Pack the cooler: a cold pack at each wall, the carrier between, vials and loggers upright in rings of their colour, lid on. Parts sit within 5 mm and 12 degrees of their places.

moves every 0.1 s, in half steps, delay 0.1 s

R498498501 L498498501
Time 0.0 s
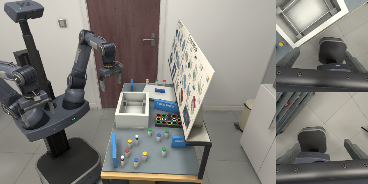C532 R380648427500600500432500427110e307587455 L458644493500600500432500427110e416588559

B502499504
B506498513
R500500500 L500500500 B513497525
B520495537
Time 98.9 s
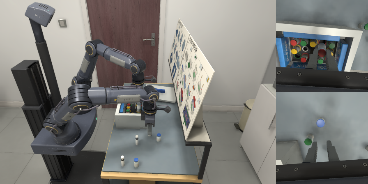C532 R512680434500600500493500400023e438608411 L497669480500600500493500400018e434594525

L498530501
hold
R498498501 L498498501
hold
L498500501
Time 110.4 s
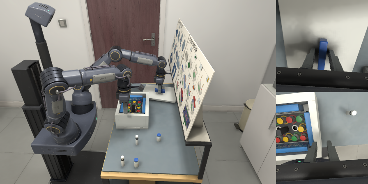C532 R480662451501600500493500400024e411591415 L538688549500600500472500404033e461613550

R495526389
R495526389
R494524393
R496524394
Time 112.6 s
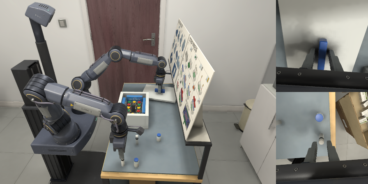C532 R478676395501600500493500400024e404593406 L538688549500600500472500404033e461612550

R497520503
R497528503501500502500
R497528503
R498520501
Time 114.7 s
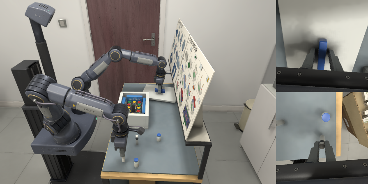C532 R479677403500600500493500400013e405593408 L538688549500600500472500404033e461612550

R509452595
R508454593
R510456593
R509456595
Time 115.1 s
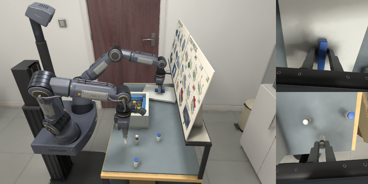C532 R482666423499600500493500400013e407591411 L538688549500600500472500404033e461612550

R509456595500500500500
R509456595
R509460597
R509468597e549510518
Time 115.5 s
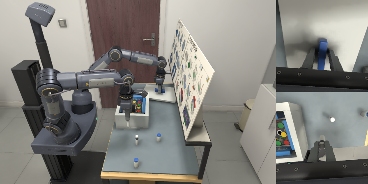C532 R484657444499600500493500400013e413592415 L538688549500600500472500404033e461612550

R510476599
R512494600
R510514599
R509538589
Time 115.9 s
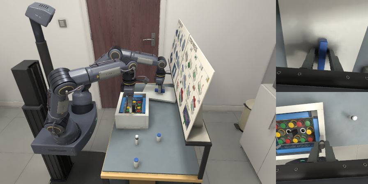C532 R487654466499600500493500400013e425594422 L538688549500600500472500404033e461612550

R507560578
R504568557
R501560529
R500538510
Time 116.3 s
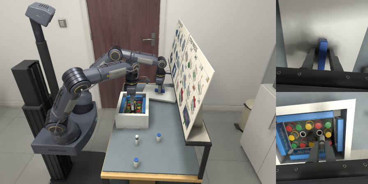C532 R489667481499600500493500400013e434597427 L538688549500600500472500404033e461612550

R498516501
hold
R499498498
hold
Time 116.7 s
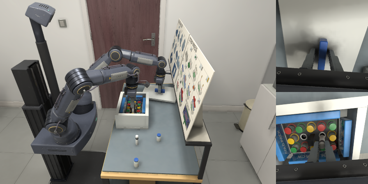C532 R489670481499600500493500400013e434598427 L538688549500600500472500404033e461612550

hold
hold
hold
R499500498
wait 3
R496512501
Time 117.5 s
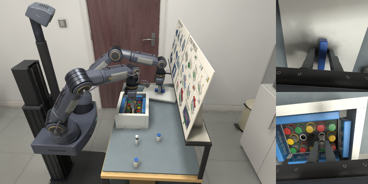C532 R489671481499600500493500400013e434598427 L538688549500600500472500404033e461612550

R496524501502502500500
R498532500
R498530500
R498518500
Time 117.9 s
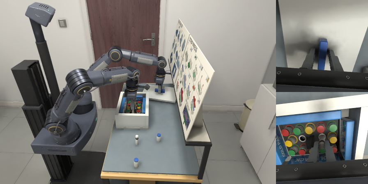C532 R489676481499600501492501400013e435599427 L538688549500600500472500404033e461612550

hold
hold
hold
R498498500500498500510
hold
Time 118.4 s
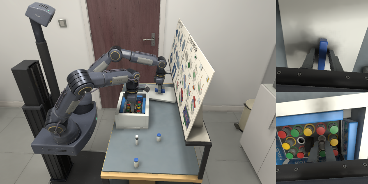C532 R489678481499600501493501400013e436599427 L538688549500600500472500404033e461612550

hold
hold
hold
hold
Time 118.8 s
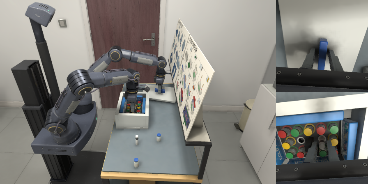C532 R489678481499600501493501400023e436599427 L538688549500600500472500404033e461612550

R498488500e503502497
R498468500e497500495
R499458489
R501462471
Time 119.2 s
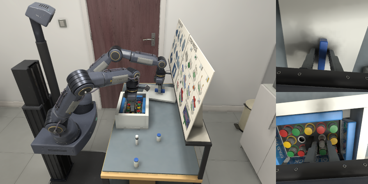C532 R489673481499600501493501400023e434598426 L538688549500600500472500404033e461612550

R503468445
R507468421
R510472403
R511484398
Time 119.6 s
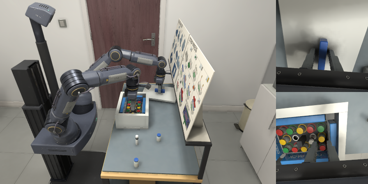C532 R490667470499600501493501400023e429597422 L538688549500600500472500404033e461612550

R509498397498500500500
R510514395
R510528403
R509540405
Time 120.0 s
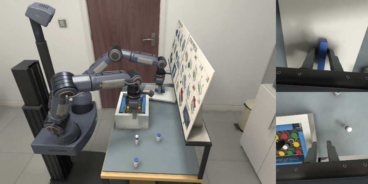C532 R493667445499600501493501400023e422596413 L538688549500600500472500404033e461612550

R508540419e497514470
R506532435
R503518462
R500506484
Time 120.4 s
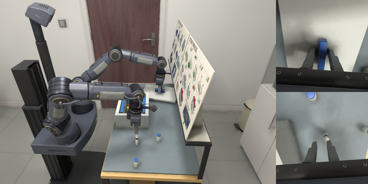C532 R495675429499600501493501400023e421598408 L538688549500600500472500404033e461612550

hold
hold
hold
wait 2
R497498503
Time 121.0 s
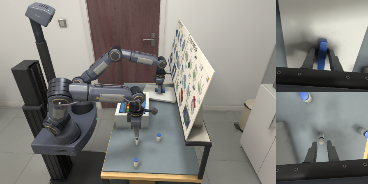C532 R495676428499600500493500400023e421598408 L538688549500600500472500404033e461612550

hold
hold
hold
R498514501500500498508
R498528501
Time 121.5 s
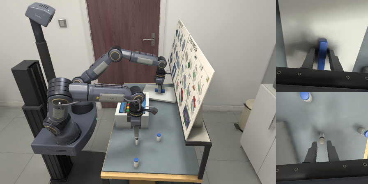C532 R495676428500600500493500400023e421598408 L538688549500600500472500404033e461612550

R498530500
R498524500
R498514500498500500500
hold
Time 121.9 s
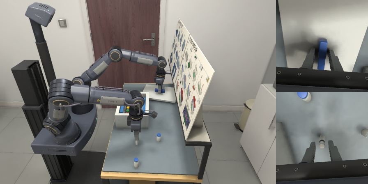C532 R495682428500600500493500400031e423599408 L538688549500600500472500404033e461612550

R498498501
hold
R498498501500500500469
hold
hold
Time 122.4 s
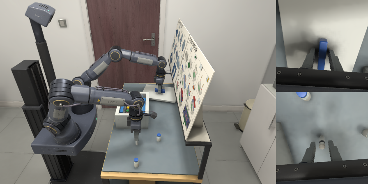C532 R495682428500600500493500400031e423599408 L538688549500600500472500404033e461612550

hold
hold
hold
R498494501
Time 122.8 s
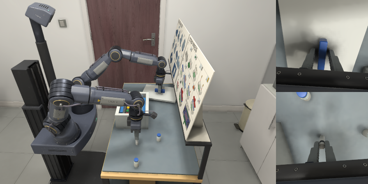C532 R495682428500600500493500400013e423599408 L538688549500600500472500404033e461612550

R499476506
R499454512
R497432530
R494418548
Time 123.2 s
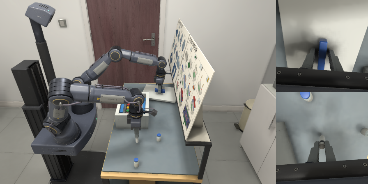C532 R495676430500600500493500400013e421597410 L538688549500600500472500404033e461612550

R493414560
R494422565
R492432574
R492440582
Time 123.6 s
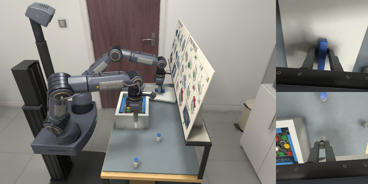C532 R494658443500600500493500400013e421595415 L538688549500600500472500404033e461612550

R492452591e526502527
R491466595e532504531
R489482600e536506538
R491492603
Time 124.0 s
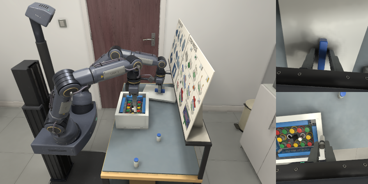C532 R493649463500600500493500400013e427595422 L538688549500600500472500404033e461612550

R491498603
R492504599
R491524593
R491546586
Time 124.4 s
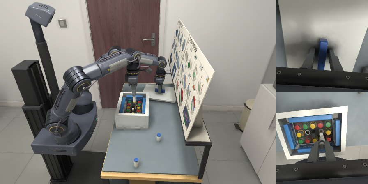C532 R491650485500600499493499400013e435597434 L538688549500600500472500404033e461612550

R493568560
R495584536
R497576514e523516499
R498554501e516514494
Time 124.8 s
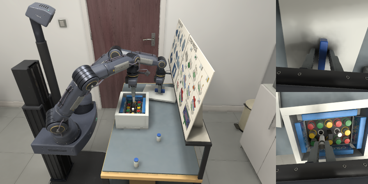C532 R490665497500600499493499400013e440600438 L538688549500600500472500404033e461612550

R498528500e509508496
hold
hold
hold
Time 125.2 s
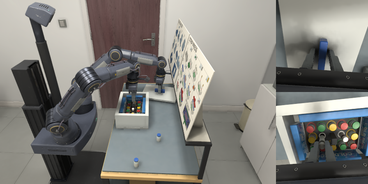C532 R490671497500600500493500400013e441601437 L538688549500600500472500404033e461612550

hold
R499498498
hold
R499498496
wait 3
R496506501
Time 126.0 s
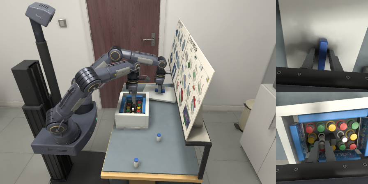C532 R491671497500600500493500400013e441601437 L538688549500600500472500404033e461612550

R496514501502502499500
R498520501
R498522500
R498522500
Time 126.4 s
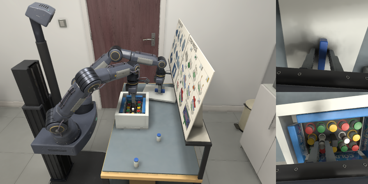C532 R490675497501600501492501400013e442601437 L538688549500600500472500404033e461612550

R496522499
R498512500
R499502498
hold
